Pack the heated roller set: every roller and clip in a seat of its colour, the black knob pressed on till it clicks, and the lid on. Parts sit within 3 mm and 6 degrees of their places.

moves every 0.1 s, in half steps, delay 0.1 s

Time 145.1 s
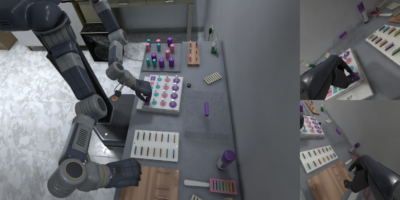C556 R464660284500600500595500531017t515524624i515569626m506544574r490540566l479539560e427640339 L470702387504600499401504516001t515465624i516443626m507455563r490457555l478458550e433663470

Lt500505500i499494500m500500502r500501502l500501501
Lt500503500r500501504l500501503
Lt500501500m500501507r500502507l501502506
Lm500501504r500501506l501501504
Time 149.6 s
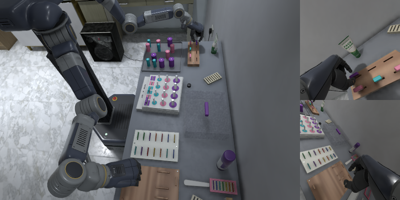C556 R464660284500600500595500531017t515524624i515569626m506544574r490540566l479539560e427640339 L553705501504600499400504509008t515470624i515437626m506457574r490460566l479461559e448664505

L498502502
hold
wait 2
Lt500495500i500507500
hold
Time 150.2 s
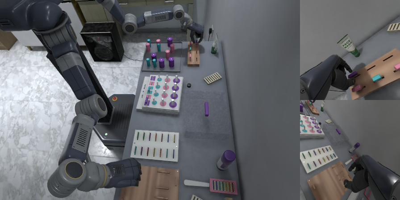C556 R464660284500600500595500531017t515524624i515569626m506544574r490540566l479539560e427640339 L553706501505600499400505509008t515470624i515437626m506457574r490460566l479461559e447664505

Lt500495500i501508499
Lt500495500i501508499
Lt500499499i500504499
Lt501495498i501506498m500500499r500500499
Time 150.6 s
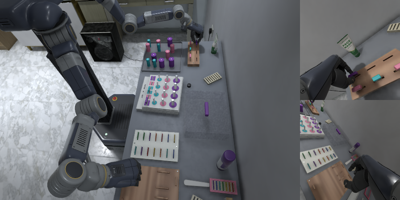C556 R464660284500600500595500531017t515524624i515569626m506544574r490540566l479539560e427640339 L553706501505600499400505509000t515465625i516444626m506457574r490460566l479461559e447664505

Lt501490496i502510496m500500497r500500497l500500497
Lt501487496i502511496l501500497
L498488502m500500497r500500497
L498468502i502511496m500500497r500500497l501499498
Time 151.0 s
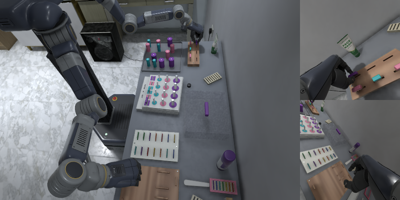C556 R464660284500600500595500531017t515524624i515569626m506544574r490540566l479539560e427640339 L553706501505600499400505509000t515465624i516445626m506457572r490460564l479461557e447664505

L496442500m500500497l500500498
L492418496t501489497m500500497r500500497l500500498
L478414481m500500497r500500497l500500498
L457428463
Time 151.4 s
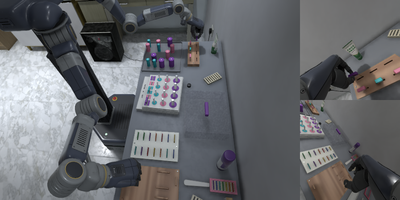C556 R464660284500600500595500531017t515524624i515569626m506544574r490540566l479539560e427640339 L552695501505600499401505509000t515464624i517445626m506456568r490460561l479461555e449663505

L437454444500502502500m501500497r500499497l500499498
L428480434
L424498430500502500500
L424502432500502500500t502489497m500499498r500499499l500499499
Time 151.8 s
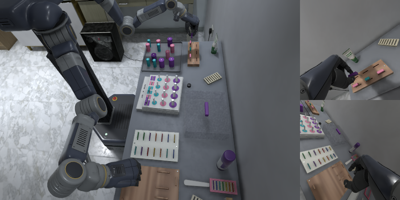C556 R463660284500600500595500531017t515524624i515569626m506544574r490540566l479539560e427640339 L540684489505600499401505509000t515464624i517445626m507456565r490459558l479460552e442666502

L424502432500502502500
L426504432500502502500
L426504430500504500500t502489496r499499499l500499499
L424502430
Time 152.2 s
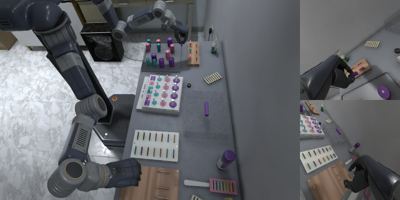C556 R464660284500600500595500531017t515524624i515569626m506544574r490540566l479539560e427640339 L524684474505600500401505511000t515464624i517445626m507455563r490458557l478459551e430671500

L424502432
L426502432498502502500
L426504430
L426502430500502500500
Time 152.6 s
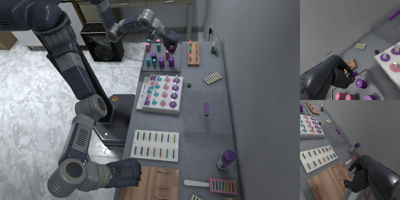C556 R463660284500600500595500531017t515524624i515569626m506544574r490540566l479539560e427640339 L507685458505600499401505512000t515464624i517445626m507455563r490458556l478458551e421673500

L424502432500504500500
L424502432
L426508434
L432518436500502502500
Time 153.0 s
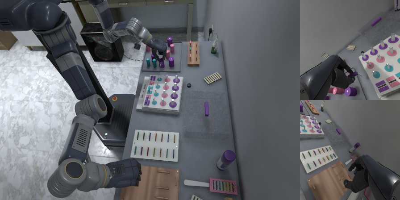C556 R464660284500600500595500531017t515524624i515569626m506544574r490540566l479539560e427640339 L491686442505600499401505514000t515464624i517445626m507455563r490458556l478458551e418673500

L447528453
L473536477
L490530496
L498514502
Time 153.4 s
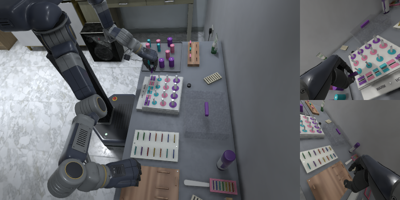C556 R464660284500600500595500531017t515524624i515569626m506544574r490540566l479539560e427640339 L480692431504600499401504515000t515464624i517445626m507455563r490458556l478458551e417673500

L500504502
Lt503489497r500499500
hold
hold
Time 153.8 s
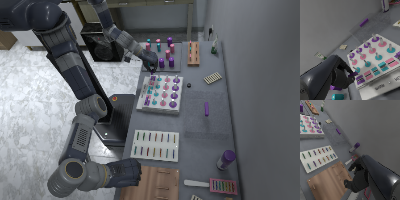C556 R464660284500600500595500531017t515524624i515569626m506544574r490540566l479539560e427640339 L480694431504600499401504515000t515464624i517445626m507455563r490458556l478458551e416673500

L496500506500496498500
L494502508500492498500
L494502506500494500500
L496504504
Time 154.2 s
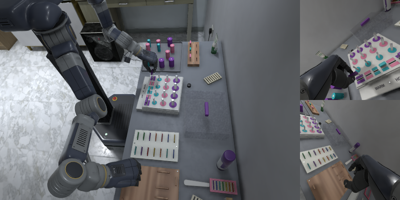C556 R464660284500600500595500531017t515524624i515569626m506544574r490540566l479539560e427640339 L479694432505600499401505512000t516464624i517445626m507455563r490457556l478458551e415673501

hold
L500502502
L500504502
hold
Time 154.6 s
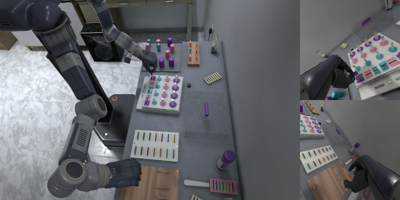C556 R464660284500600500595500531017t515524624i515569626m506544574r490540566l479539560e427640339 L479695432504600499401504511000t516464624i517445626m507455563r490457556l478458551e415673501

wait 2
L498500502
L498502502
L498504502
L498506504
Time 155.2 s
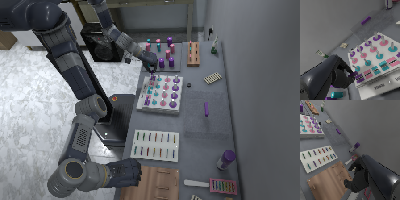C556 R464660284500600500595500531017t515524624i515569626m506544574r490540566l479539560e427640339 L479696432504600499401504511000t516464624i517445626m507455563r490457556l478458551e415673501

L498508504
L500508502
L500506502
L498502502
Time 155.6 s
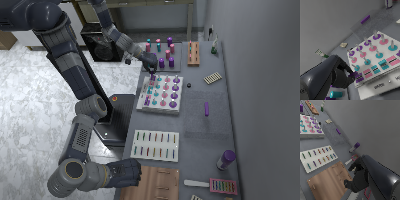C556 R464660284500600500595500531017t515524624i515569626m506544574r490540566l479539560e427640339 L479697432504600499401504511000t516464624i517445626m507455563r490457556l478458551e414673502

hold
hold
L498500502
L498506502
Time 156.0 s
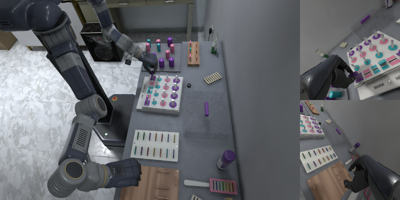C556 R464660284500600500595500531017t515524624i515569626m506544574r490540566l479539560e427640339 L479698432504600500401504511000t516464624i517445626m507455563r490457556l478458551e414673502

L500510502
L500510502
L498510502
L498510502
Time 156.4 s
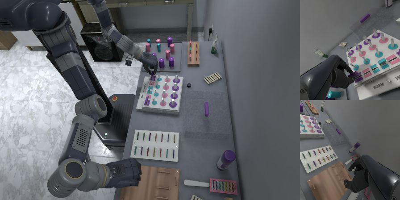C556 R464660284500600500595500531017t515524624i515569626m506544574r490540566l479539560e427640339 L479700432504600500401504511000t516464624i517445626m507455563r490457556l478458551e413673502

L498510502
hold
hold
hold
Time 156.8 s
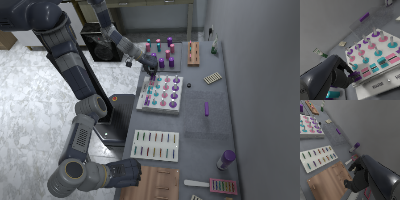C556 R464660284500600500595500531017t515524624i515569626m506544574r490540566l479539560e427640339 L479702432504600499401504511000t516464624i517445626m507455563r490457556l478458551e413673502

Lt501494498i500506498
Lt500499500i500501500
Lt500501500i500499500
Lt500503500i500498500
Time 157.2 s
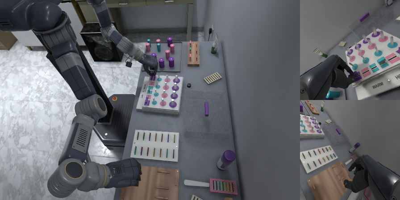C556 R464660284500600500595500531017t515524624i515569626m506544574r490540566l479539560e427640339 L479702432504600499401504511000t515465624i516444626m507455563r490457556l478458551e413673502

L500500502t500504500i500497500
Lt500505500i499493500m500500502r500501502l500501501
Lt500503500m500500504r500502503l500501503
Lt500501500i499496499m500501504r500503505l501503504
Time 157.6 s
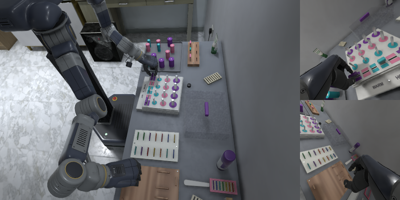C556 R464660284500600500595500531017t515524624i515569626m506544574r490540566l479539560e427640339 L479702432504600499401504511007t515469625i516439626m507455564r490458557l478458551e413673502

Lm499501507r500501506l501501504
Lr500500504
L498488502m500499504r500499504l500500502
L498468502m500500502r500500502l500500502
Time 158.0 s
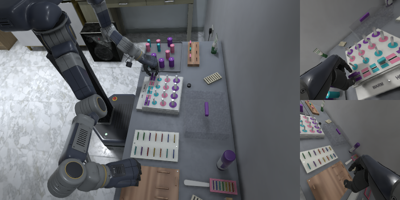C556 R464660284500600500595500531017t515524624i515569626m506544574r490540566l479539560e427640339 L479702432504600500401504511008t515470624i516436625m506457571r490459563l478460556e413673502

L510452508m500500502r500500502
L535444523m500500502l500500502
L559458540m500500502r500501501
L577492552500498500500
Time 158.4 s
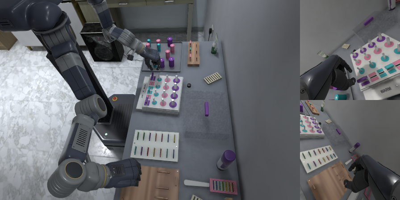C556 R463660284500600500595500531017t515524624i515569626m506544574r490540566l479539560e427640339 L484691436504600499401504511008t515470625i516436625m506456573r490459565l478460558e416673500

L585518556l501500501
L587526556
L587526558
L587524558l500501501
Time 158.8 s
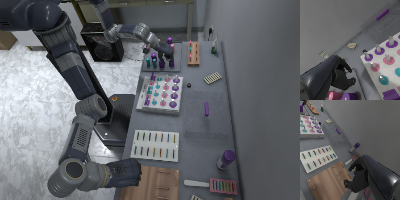C556 R464660284500600500595500531017t515524624i515569626m506544574r490540566l479539560e427640339 L503695447504600500401504511008t515470624i516436625m506457574r490460566l479460559e419673499

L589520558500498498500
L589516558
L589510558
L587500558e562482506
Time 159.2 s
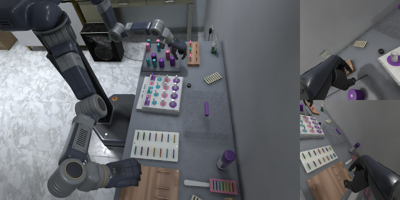C556 R464660284500600500595500531017t515524624i515569626m506544574r490540566l479539560e427640339 L523700460504600500401504510008t515470624i516436625m506457574r490460566l478461560e427672498

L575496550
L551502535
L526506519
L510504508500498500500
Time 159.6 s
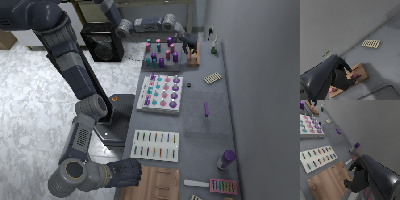C556 R464660284500600500595500531017t515524624i515569626m506544574r490540566l479539560e427640339 L538700469504600500401504510008t515470624i516436625m506457574r490460566l478461560e438668499

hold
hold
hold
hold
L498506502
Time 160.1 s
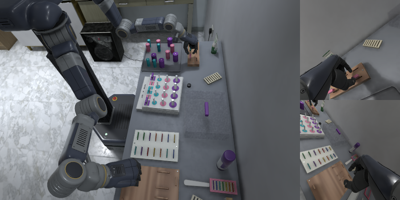C556 R464660284500600500595500531017t515524624i515569626m506544574r490540566l479539560e427640339 L539701470504600500400504509008t515470624i516436625m506457574r490460566l478461560e439668499

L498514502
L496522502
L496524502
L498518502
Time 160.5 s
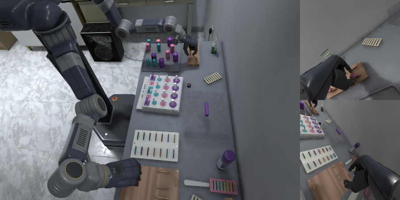C556 R464660284500600500595500531017t515524624i515569626m506544574r490540566l479539560e427640339 L539704470504600500400504509008t515470624i516436625m506457574r490460566l478461560e438668499

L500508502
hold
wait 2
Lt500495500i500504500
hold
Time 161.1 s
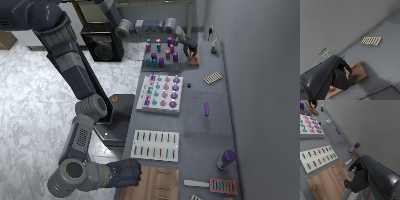C556 R464660284500600500595500531017t515524624i515569626m506544574r490540566l479539560e427640339 L539706470504600500400504509008t515470624i516436625m506457574r490460566l478461560e438668499

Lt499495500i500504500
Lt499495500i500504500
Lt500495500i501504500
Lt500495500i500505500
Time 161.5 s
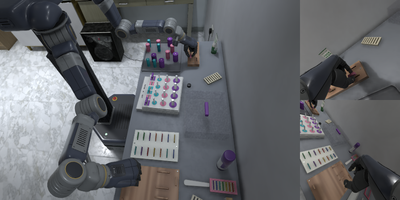C556 R464660284500600500595500531017t515524624i515569626m506544574r490540566l479539560e427640339 L539706470504600500400504509001t515464625i516441625m506457574r490460566l478461560e438668499

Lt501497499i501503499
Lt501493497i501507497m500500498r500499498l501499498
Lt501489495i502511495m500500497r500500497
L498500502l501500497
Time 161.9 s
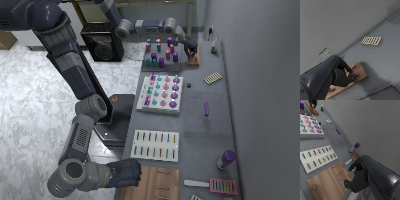C556 R464660284500600500595500531017t515524624i515569626m506544574r490540566l479539560e427640339 L539706470504600500400504509000t515463625i516442625m506456574r490460565l479461560e438668499

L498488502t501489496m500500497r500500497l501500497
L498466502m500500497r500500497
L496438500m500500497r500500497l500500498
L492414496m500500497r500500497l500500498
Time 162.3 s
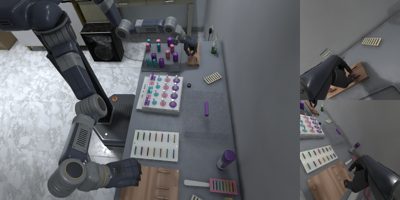C556 R464660284500600500595500531017t515524624i515569626m506544574r490540566l479539560e427640339 L539703470504600500400504509000t515462624i516443625m506456570r490460562l479460556e438668499

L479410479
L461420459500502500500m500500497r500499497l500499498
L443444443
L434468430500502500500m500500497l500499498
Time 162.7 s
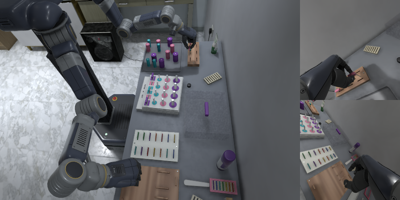C556 R464660284500600500595500531017t515524624i515569626m506544574r490540566l479539560e427640339 L534685465504600500401504510000t515462624i516443625m507456567r490460559l479460554e441667498

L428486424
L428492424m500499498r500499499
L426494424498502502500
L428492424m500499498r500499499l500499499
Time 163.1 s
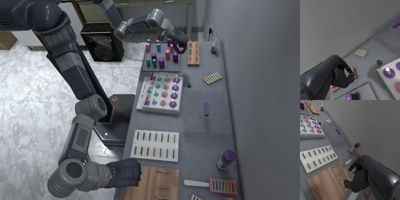C556 R463660284500600500595500531017t515524624i515569626m506544574r490540566l479539560e427640339 L519680448505600500401505510000t515462624i516443625m507456564r490459557l478459552e437668495

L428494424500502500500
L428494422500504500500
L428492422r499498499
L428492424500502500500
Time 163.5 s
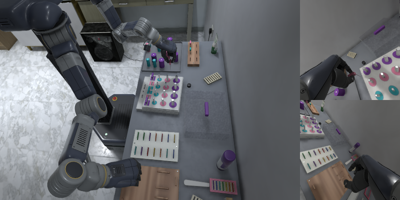C556 R464660284500600500595500531017t515524624i515569626m506544574r490540566l479539560e427640339 L503679430505600499401505512000t515462624i516443625m507455562r490458556l478458551e435668490

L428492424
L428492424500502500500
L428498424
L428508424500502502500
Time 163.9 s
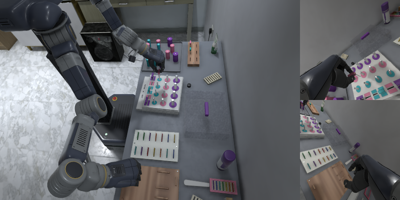C556 R464660284500600500595500531017t515524624i515569626m506544574r490540566l479539560e427640339 L487677413505600500401505514000t515462624i516443625m507455562r490457555l478458551e437666482

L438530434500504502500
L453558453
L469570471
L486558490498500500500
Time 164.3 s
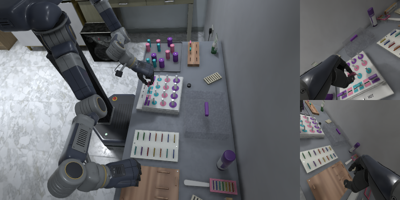C556 R463660284500600500595500531017t515524624i515569626m506544574r490540566l479539560e427640339 L474685398504600500401504515000t515462624i516443625m507455562r490457555l478458551e435664475

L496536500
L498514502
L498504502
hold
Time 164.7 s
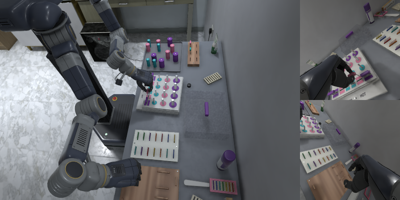C556 R464660284500600500595500531017t515524624i515569626m506544574r490540566l479539560e427640339 L472694397504600499401504515000t515462624i516443625m507455562r490457555l478458551e433666477

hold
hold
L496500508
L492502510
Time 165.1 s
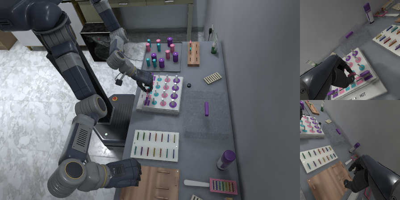C556 R464660284500600500595500531017t515524624i515569626m506544574r490540566l479539560e427640339 L472694397504600499401504515000t515462624i516443625m507455562r490457555l478458551e433666477

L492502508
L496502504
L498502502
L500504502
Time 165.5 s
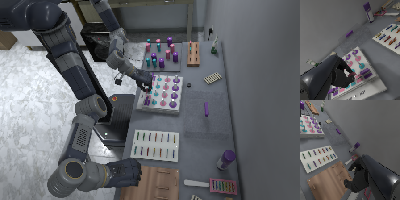C556 R464660284500600500595500531017t515524624i515569626m506544574r490540566l479539560e427640339 L471695398504600499401504515000t515462624i516443625m507455562r490457555l478458551e433666478

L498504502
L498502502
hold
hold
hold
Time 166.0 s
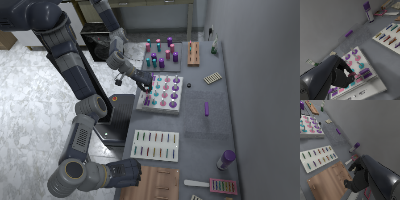C556 R464660284500600500595500531017t515524624i515569626m506544574r490540566l479539560e427640339 L471696398504600499401504515000t515462624i516443625m507455562r490457555l478458551e432666478

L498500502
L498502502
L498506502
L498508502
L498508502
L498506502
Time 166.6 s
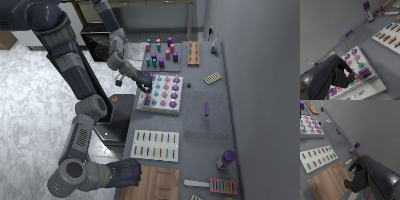C556 R464660284500600500595500531017t515524624i515569626m506544574r490540566l479539560e427640339 L471697398504600499401504515000t515462624i516443625m507455562r490457555l478458551e432667478

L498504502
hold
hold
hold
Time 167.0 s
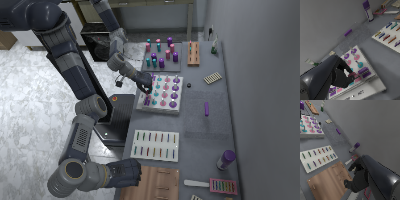C556 R464660284500600500595500531017t515524624i515569626m506544574r490540566l479539560e427640339 L471698398504600499401504515000t515462624i516443625m507455562r490457555l478458551e432667479

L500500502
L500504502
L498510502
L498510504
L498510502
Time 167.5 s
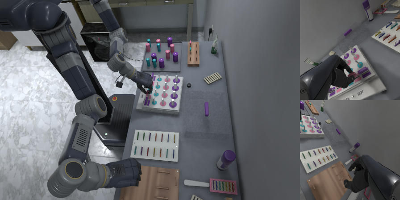C556 R464660284500600500595500531017t515524624i515569626m506544574r490540566l479539560e427640339 L471699398504600499401504515000t515462624i516443625m507455562r490457555l478458551e432667479

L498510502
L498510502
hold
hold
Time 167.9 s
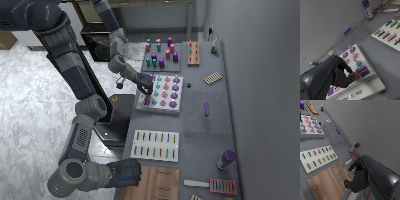C556 R464660284500600500595500531017t515524624i515569626m506544574r490540566l479539560e427640339 L471702398504600499401504515000t515462624i516443625m507455562r490457555l478458551e431667479

hold
Lt501494498i501505498
Lt500499500i500501500
Lt500501500i500499500
Lt500503500i500498500
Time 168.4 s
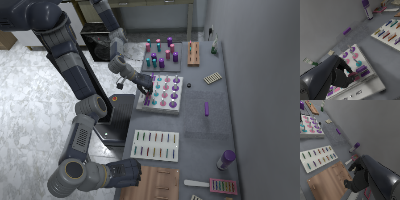C556 R464660284500600500595500531017t515524624i515569626m506544574r490540566l479539560e427640339 L471702398504600499401504515000t515463624i516442625m507455562r490457555l478458551e431667480

Lt500503500i500497500
hold
Lt500503500m500500502r500501502l500501501
Lt500503500i499499500m500503504r501504503l501503503
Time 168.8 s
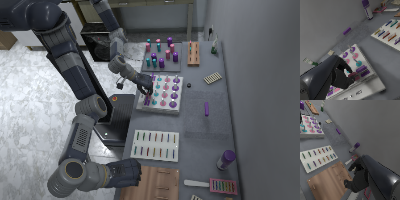C556 R464660284500600500595500531017t515524624i515569626m506544574r490540566l479539560e427640339 L471702398504600499401504515004t515466624i516439625m507455562r490457556l478458551e431667480

L498490502i499499500m500501506r500501505l500501504
L498470502m500501508r500501504l501501503
L508452512i500499500r500500507l500499504
L523442531500498500500m499500505r500501505l501501504
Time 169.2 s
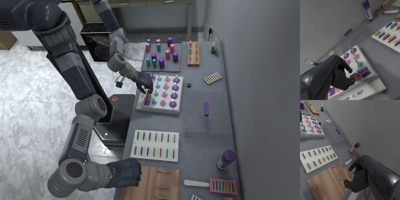C556 R464660284500600500595500531017t515524624i515569626m506544574r490540566l479539560e427640339 L471698398504600499401504515006t515469624i515438625m507457570r490459561l478460555e432667479

L539450553r500500504l501501504
L552478571m500500502
L560502580r500500501
L560508582500498500500
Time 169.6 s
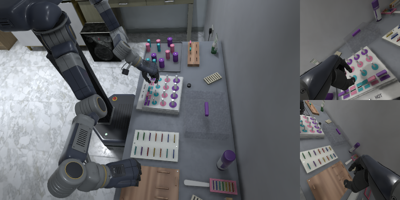C556 R464660284500600500595500531017t515524624i515569626m506544574r490540566l479539560e427640339 L481690410504600499401504514007t515469624i515437625m506457573r490459566l479461559e432668484

L560508582
L562508582500498498500
L562508582
L562508582
